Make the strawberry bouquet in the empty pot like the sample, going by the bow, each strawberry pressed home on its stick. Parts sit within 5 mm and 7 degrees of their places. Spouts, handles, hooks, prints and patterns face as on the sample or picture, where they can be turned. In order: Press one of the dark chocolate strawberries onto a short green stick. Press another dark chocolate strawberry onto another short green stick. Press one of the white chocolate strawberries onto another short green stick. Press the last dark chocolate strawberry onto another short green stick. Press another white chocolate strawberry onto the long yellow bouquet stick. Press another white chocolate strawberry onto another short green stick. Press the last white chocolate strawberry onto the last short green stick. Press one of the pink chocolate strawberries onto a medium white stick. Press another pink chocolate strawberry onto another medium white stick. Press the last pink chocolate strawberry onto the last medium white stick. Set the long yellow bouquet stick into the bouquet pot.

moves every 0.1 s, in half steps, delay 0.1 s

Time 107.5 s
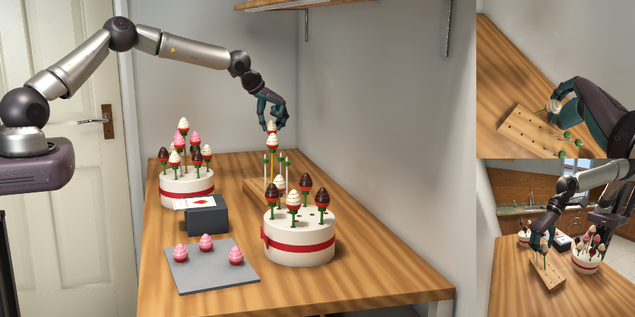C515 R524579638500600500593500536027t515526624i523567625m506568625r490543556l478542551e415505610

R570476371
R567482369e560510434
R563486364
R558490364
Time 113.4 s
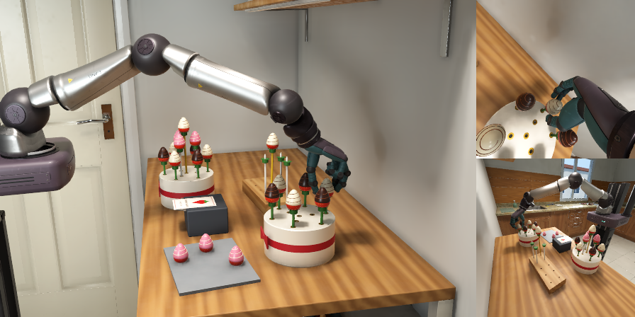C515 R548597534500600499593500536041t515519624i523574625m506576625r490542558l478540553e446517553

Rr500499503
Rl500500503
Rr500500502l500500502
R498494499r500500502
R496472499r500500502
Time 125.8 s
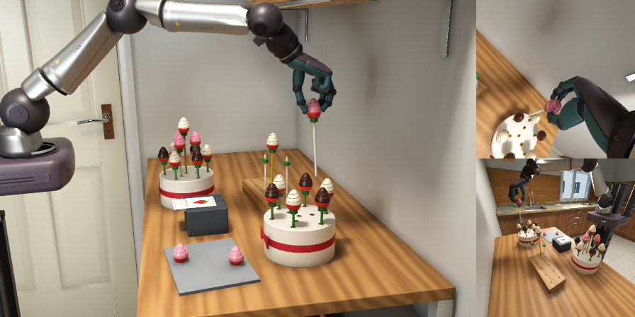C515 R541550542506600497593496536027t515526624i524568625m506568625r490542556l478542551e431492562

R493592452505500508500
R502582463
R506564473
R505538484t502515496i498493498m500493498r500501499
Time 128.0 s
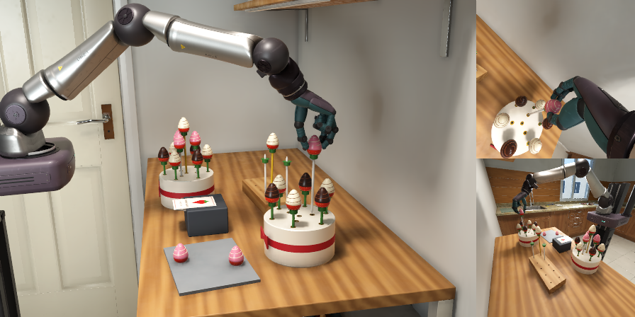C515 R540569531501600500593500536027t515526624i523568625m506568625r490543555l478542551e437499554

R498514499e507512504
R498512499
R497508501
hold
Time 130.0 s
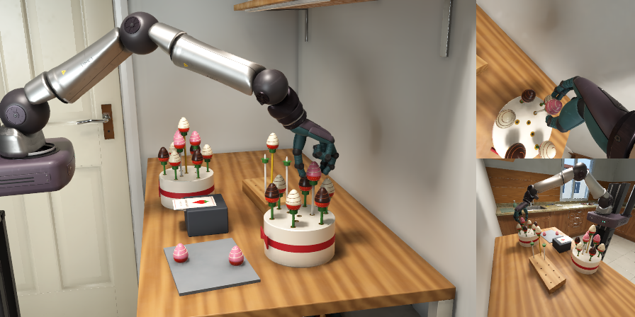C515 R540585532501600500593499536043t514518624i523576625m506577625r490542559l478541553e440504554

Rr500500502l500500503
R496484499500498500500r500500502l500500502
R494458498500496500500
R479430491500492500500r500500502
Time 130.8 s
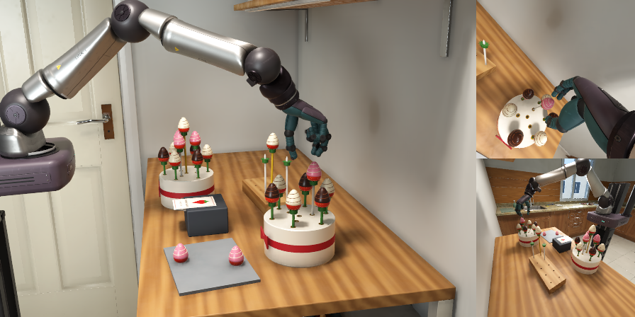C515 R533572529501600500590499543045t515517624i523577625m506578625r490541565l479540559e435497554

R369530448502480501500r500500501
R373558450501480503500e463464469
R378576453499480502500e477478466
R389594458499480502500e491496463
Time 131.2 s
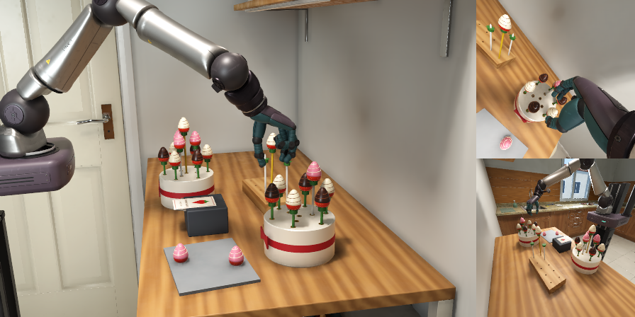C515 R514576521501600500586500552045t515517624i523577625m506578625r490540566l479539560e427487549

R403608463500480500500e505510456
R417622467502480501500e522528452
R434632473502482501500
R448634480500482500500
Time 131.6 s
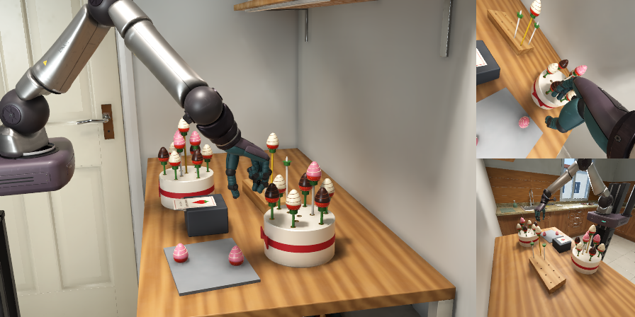C515 R499593516500600500580500560045t515517624i523577625m506578625r490540566l479539560e426487543

R463630488500484500500
R477612492500486500500
R486588496500488500500
R492558497
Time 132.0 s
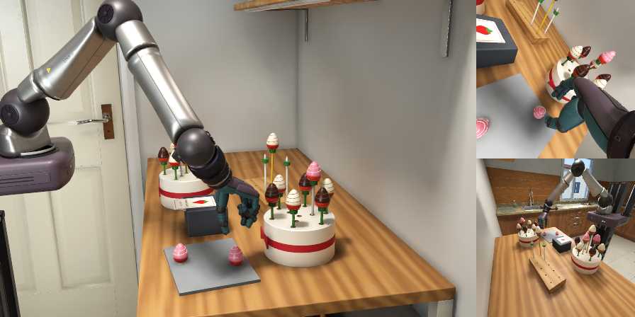C515 R494613513500600500574500567045t515517624i523577625m506578625r490540566l479539560e432496535

R496532499
hold
hold
hold
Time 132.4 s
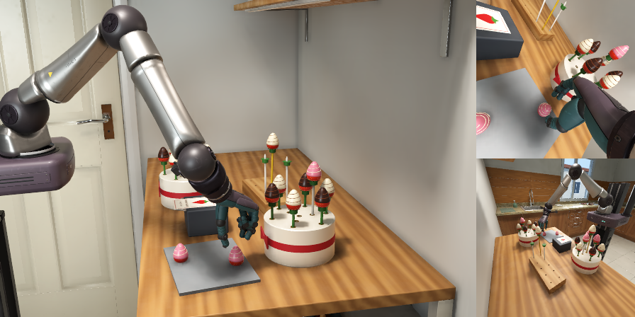C515 R493619513500600500572500569045t515517624i523577625m506578625r490540566l479539560e435501533

hold
R497528501e513522499
R497554501
R497566501
R497556501t500506500i500494500m500495500
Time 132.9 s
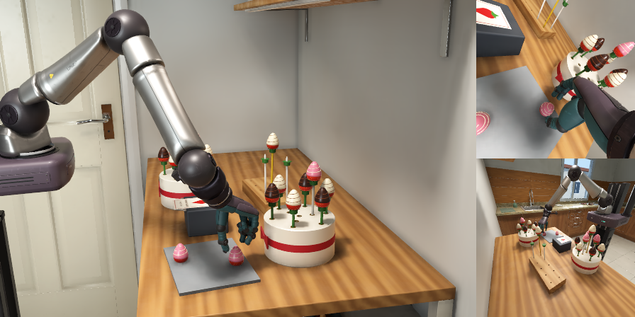C515 R493622513500600500572500569045t515517624i523577625m506578625r490540566l479539560e436503532

R497536501t500512500i500488500m500489500
Ri500488500m500489501
R497508501t500505500i500495500m500491500
Rt501500500m500501500
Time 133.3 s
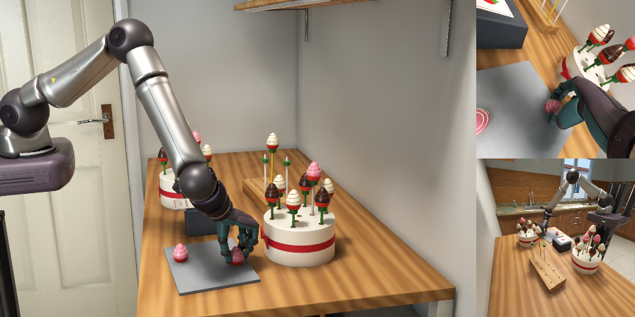C515 R493629513500600500572500569028t515525625i524567626m506568626r490540566l479539560e438508530

Rt501507499i500496499m500499499r500500499l500500499
Rt502514497i499493498m500496498r500500497l500500497
Rt502517495i499492497m500493497
Rr500500497l501500497
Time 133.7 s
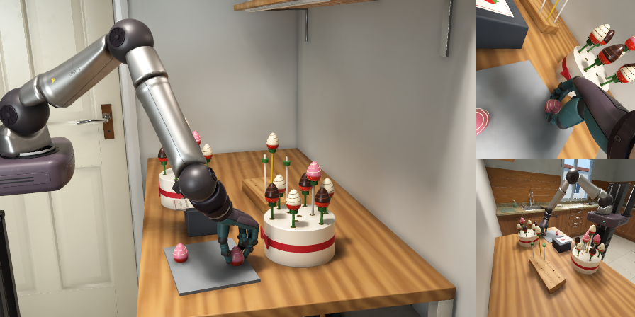C515 R493629513500600500572500569027t515526624i524567625m506568625r490540564l479539558e438508530

Rt501517496i499490498m499492498r500500497l501501497
Rt501517496
R497498501r500500497l500500498
R498488503r500500497l500500498
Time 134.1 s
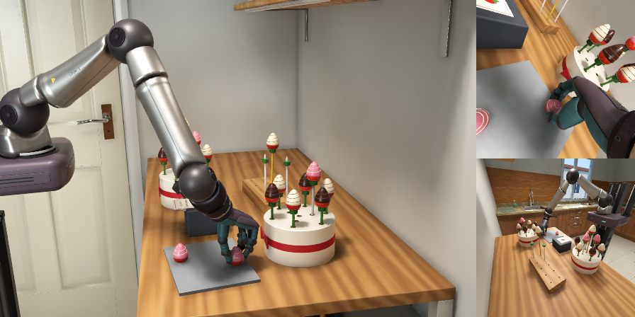C515 R493629513500600500572500569026t515526624i524566626m506568625r490540561l479540554e438508530

R498472506500502500500
R498454518500504500500t502517495m500492497r500501497l500501498
R495440533500510500500
R496428557500516500500
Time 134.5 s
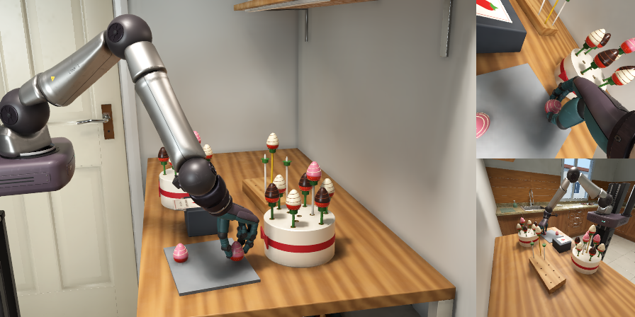C515 R493625515500600500573500568026t515526624i524566626m506568625r490541557l479540552e437506531

R498420580501522498500r499501499l500501499e461422567
R504414600501528498500
R510412612501534498500
R520416619501536498500r500502499
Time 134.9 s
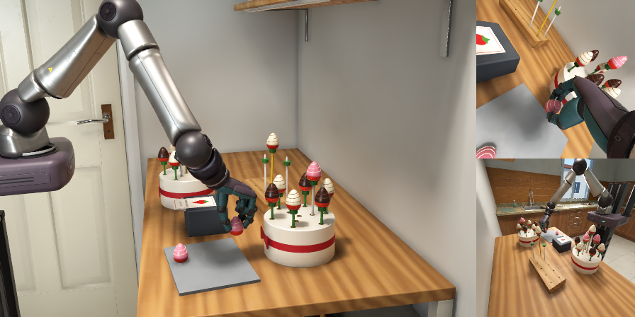C515 R494613527501600500581499559026t515526624i524566626m506568625r490542556l478541551e432494540

R532420619500538500500
R546426619500540500500
R562430617500540500500
R575434611500542500500
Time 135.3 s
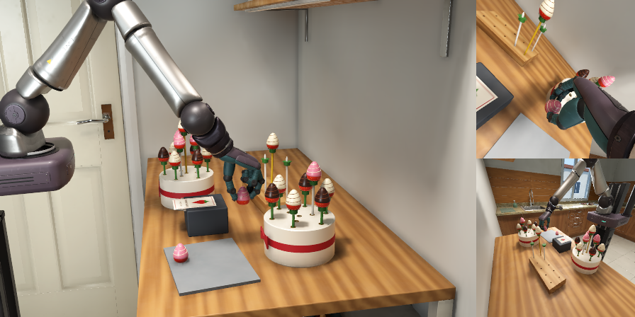C515 R498603542501600500590499544026t515526624i524566626m506568625r490543556l478542551e424484553

R586440606500542500500e489508615
R593444602500542500500e497530632
R598448602500542500500e505552646
R603450601500544500500e508572651
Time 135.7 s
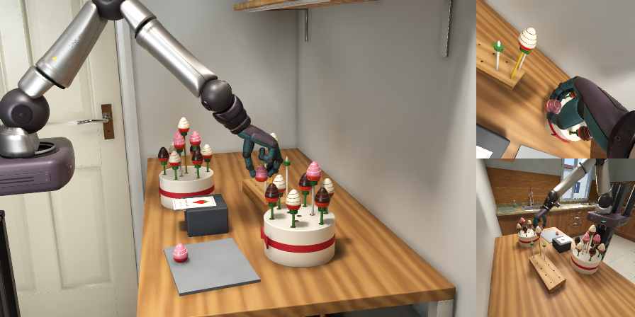C515 R513593561500600500598500520026t515526624i524566626m506568625r490543556l478542551e421484570

R603452601500544500500e512592649
R602456603500546500500e514610639
R597460604500544500500e519620617
R578470596500542500500
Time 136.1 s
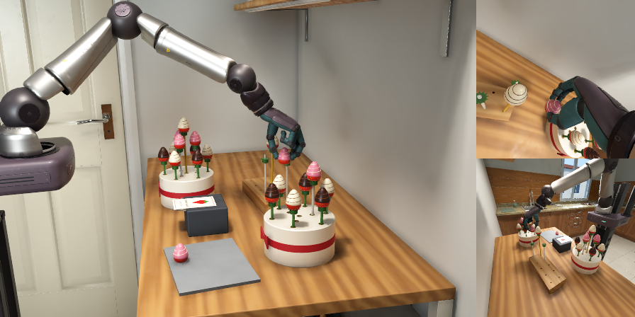C515 R529586576499600500600501497026t515526624i524566626m506568625r490543556l478542551e423496592

R558480586500538500500
R533490570501532498500
R514498559501528498500
R496504550501526498500
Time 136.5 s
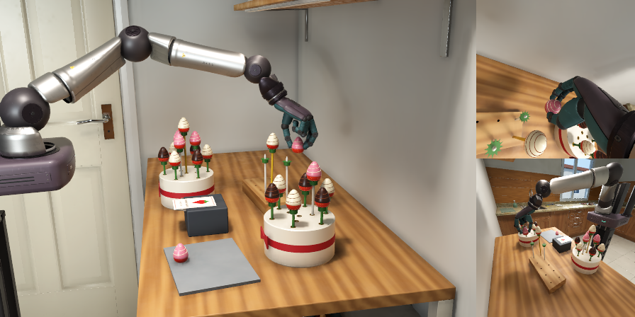C515 R538583590499600500598501478026t515526624i524566626m506568625r490543556l478542551e425512605

R480510545501524498500
R469514537499522497500
R460518529499520497500
R461518520498516499500
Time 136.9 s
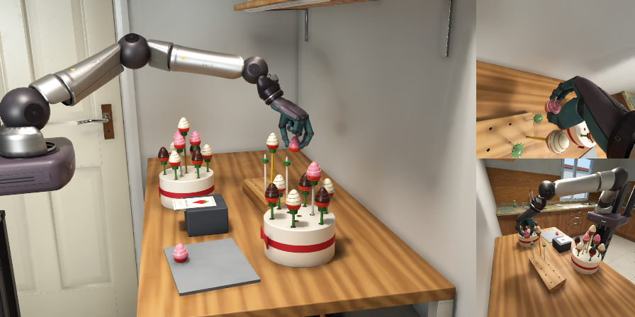C515 R536584597500600500594500466026t515526624i524566626m506568625r490543556l478542551e423517611

R466516511500512500500
hold
hold
R494500498
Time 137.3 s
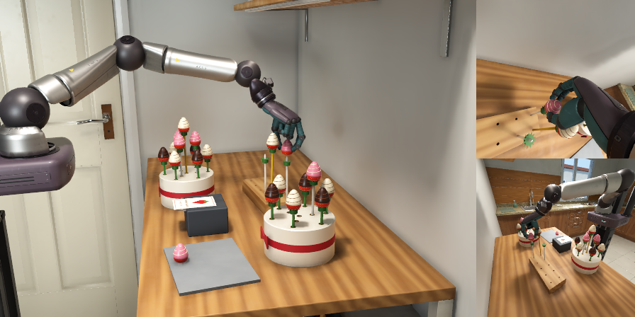C515 R531587599500600500592500460026t515526624i524566626m506568625r490543556l478542551e418519616

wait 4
Rt501517495i498490497
hold
R501498496
hold
hold
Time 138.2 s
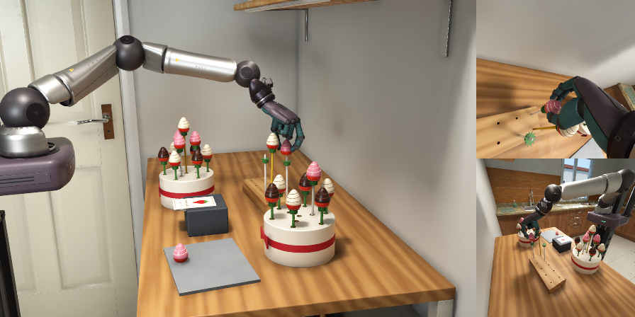C515 R531587599500600500591500460026t515526624i524566626m506567625r490543556l478542551e418519617

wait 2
R499504497
R499512497
R499524497
R498532499
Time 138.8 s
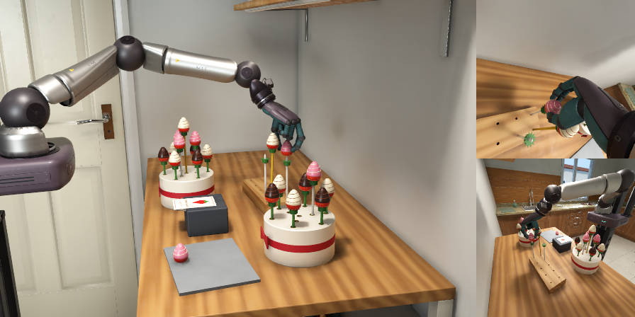C515 R531588599500600500591500460026t515526624i524566626m506567625r490543556l478542551e418519616

R498536499e506526506
R499534497
R498524496
hold
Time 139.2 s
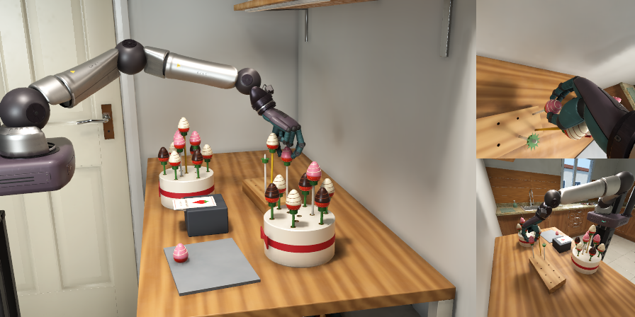C515 R532592599500600500591500460026t515526624i524566625m506567625r490543556l478542551e419522617

hold
hold
R497490498
R497462498
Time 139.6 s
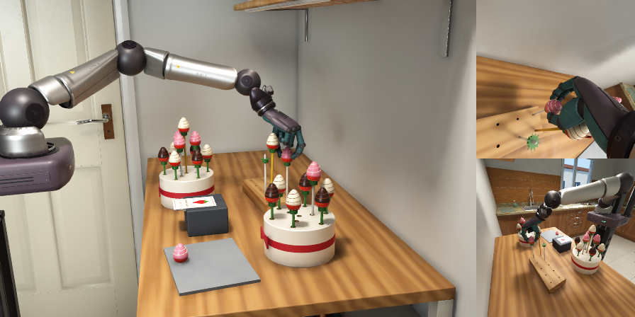C515 R532593599501600500592499460026t514525624i524565625m506567625r490543556l478542551e419522617

R498422496
R497382493500498500500
R497360483500496500500e487440480
R497356472
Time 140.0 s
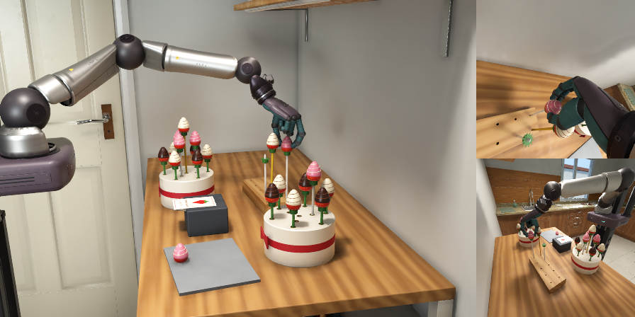C515 R532582599500600500592500460026t514525624i524565625m506567625r490543556l478542551e418518616

R497360453500496500500
R498370434500496500500
R496386411500494500500
R495402394
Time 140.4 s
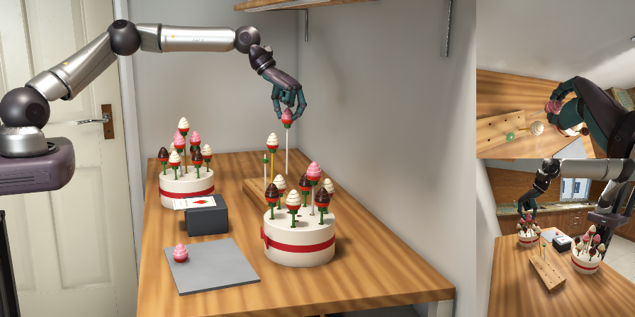C515 R531561592500600500592500462026t514525624i524565625m506567625r490543556l478542551e417508611

R495424377500494500500e510450444
R494444367
R495464358498494499500
R495478354
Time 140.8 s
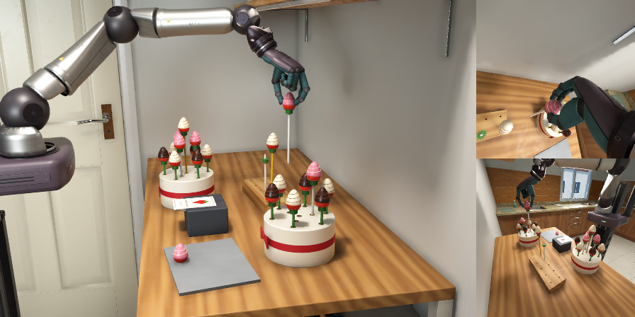C515 R531549574500600500594500465026t514525624i524565625m506567625r490543556l478542551e417499603

R494492352498494499500
R495502351
R494514352500496500500e532484430
R494524355500496500500e534492429
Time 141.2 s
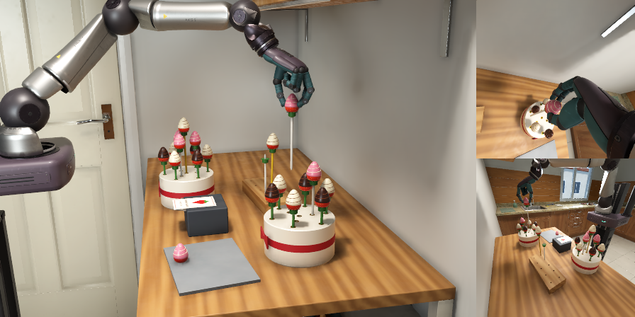C515 R530547554500600499594500467026t514525624i524565625m506567625r490543556l478542551e420493592

R494542362500494500500e536500430
R493558371e538506431
R495576394500496500500e536512442
R495586420498496499500e532516454
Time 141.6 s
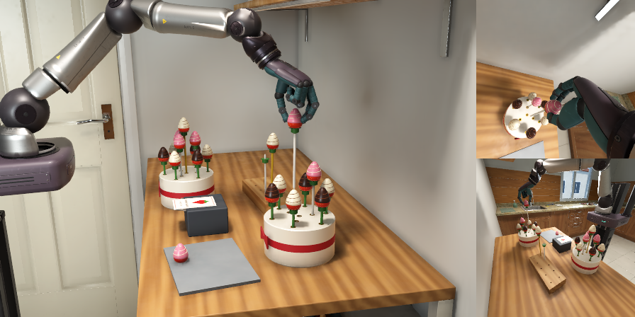C515 R530554531500600499595500470026t514525624i524565625m506567625r490543556l478542551e426492581

R496578452e526518471
R496564473e518514483
R498540489e512512493
Re507506497
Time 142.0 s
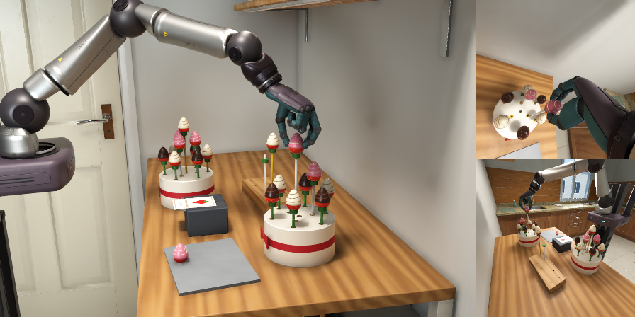C515 R529566523500600499596500471026t514525624i524565625m506567625r490543556l478542551e430494575

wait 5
R497498501
hold
Rt503518496m501493498
R497498501
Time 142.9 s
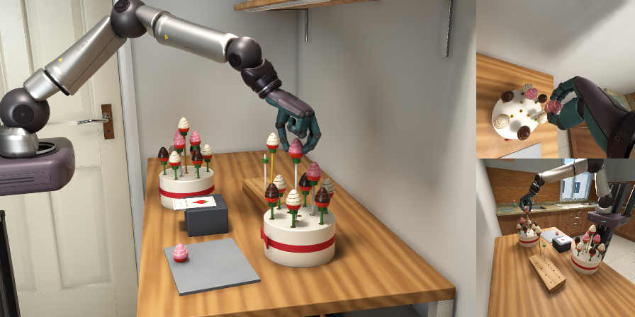C515 R529568522500600498596499471026t514525624i524565625m506567625r490543556l478542551e430495575

R497498501502498501500
hold
hold
hold
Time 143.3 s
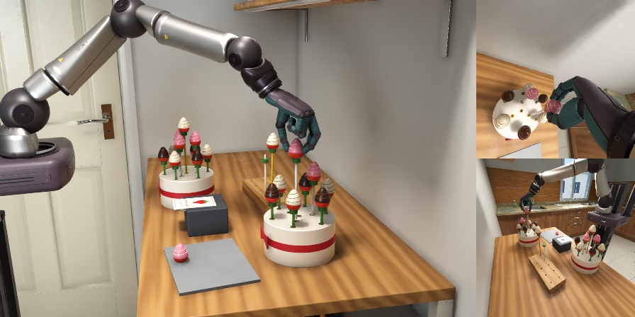C515 R529568523500600499596500472026t515526624i524565625m507567625r490543556l478542551e430495575

R498500503
R499504504
R501508506
R499512504
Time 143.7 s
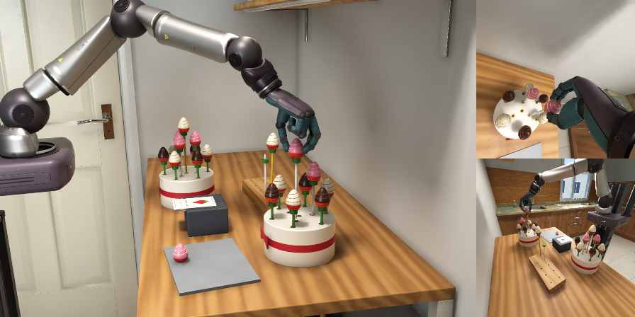C515 R529568523500600499596500472026t515526624i524565625m507567625r490543556l478542551e430495575

R499514502
R497514501
R497512498
R497508498
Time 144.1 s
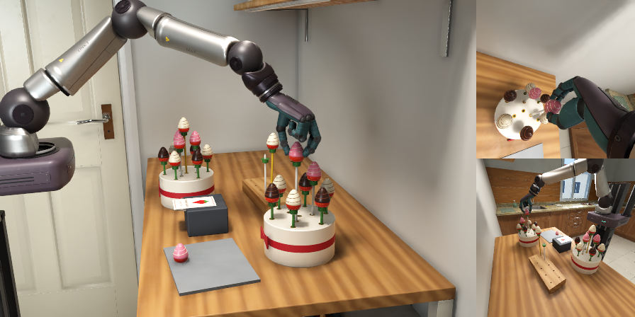C515 R530571524500600499596500472026t515526624i524565625m507567625r490543556l478542551e431495575

hold
hold
hold
R498520499
R498542496e513518502
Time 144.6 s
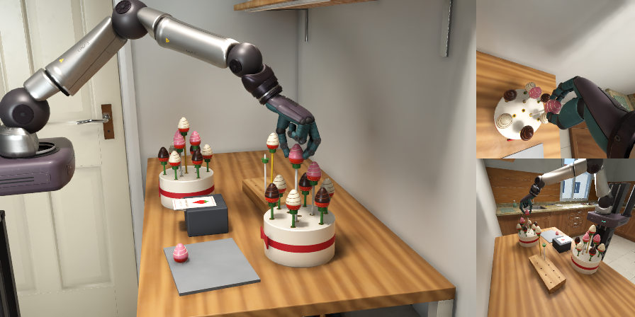C515 R530572524500600499596500472026t515526624i524565625m507567625r490543556l478542551e431495575

R498560496
R498562496
R497552498
R497538498t501514497i498493498m500494498
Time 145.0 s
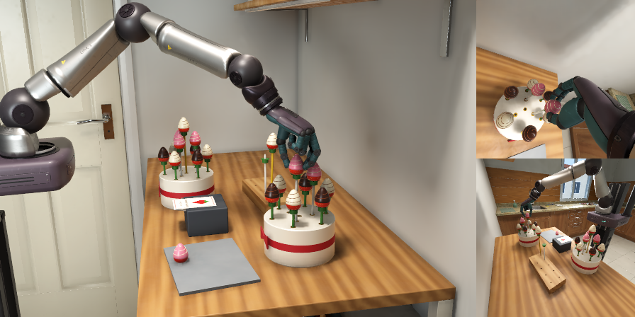C515 R530579523499600499596500472026t515526624i524565625m507567625r490543556l478542551e433498575

R497526498t500505499i499498499m500498499
Rt500499500i500501500m500501500
R498506499t500497500i500503500m500503500
R498502499t500495500i500505500m500505500
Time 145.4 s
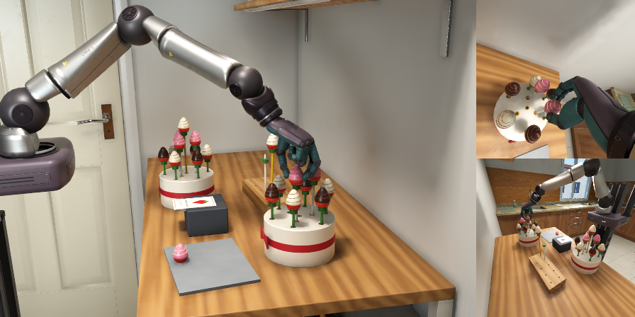C515 R529584523500600499596500472027t515525625i524566625m507568625r490543556l478542551e434499574

Rt500491500i500511500m500510500r500498504l500499504
Rt500494500i500508500m500507500l500499503
Rm499503500r500498507l501498506
Rr500499504l500500503
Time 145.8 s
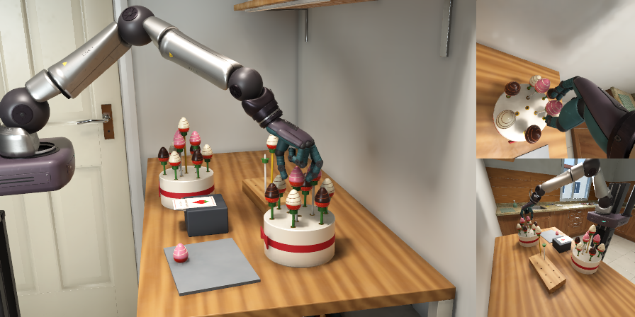C515 R530585523500600499596500472045t515517625i524576626m507577625r490542559l478541553e434500574

R496494499r500500504l500500503
R494472498500496500500r500500502l500500502
R487446498500492500500r500500502
R459420497501488498500r500500502
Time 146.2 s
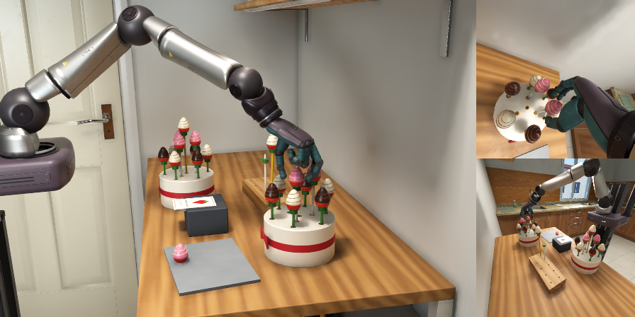C515 R529584523500600499596500472046t515516625i524577625m506577625r490541564l478540558e434499574

R425410494501484498500l501500501e433420492
R390430493500480500500r500499501
R365460491500478500500
R353498490500476500500l500499501
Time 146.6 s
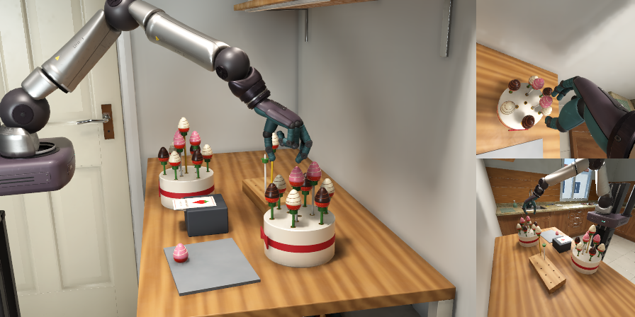C515 R521572522500600499598499480046t515516625i524577625m506577625r490541566l479540559e425488572

R348522491500476500500e409422452
R348542491500476500500
R351554491501478503500
R358568491501478503500
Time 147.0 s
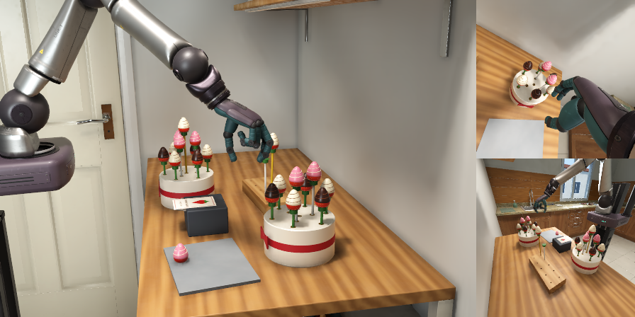C515 R498573521501600499600499492046t515516625i524577625m506577625r490540566l478539560e411475566

R364578492501478503500e467480448
R374594492500476500500e494496451
R386606492500476500500e525512454
R402620493500476500500e558532455
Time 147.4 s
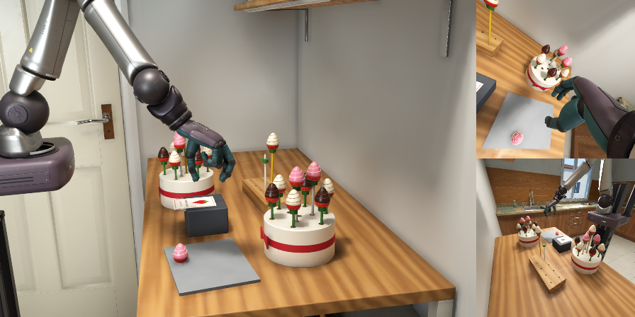C515 R477585520500600500600500504046t515516625i524577625m506577625r490540566l478539560e404470557

R419630492500478500500e586554456
R441630495500478500500e602570457
R460624495500480500500
R476602496498484499500
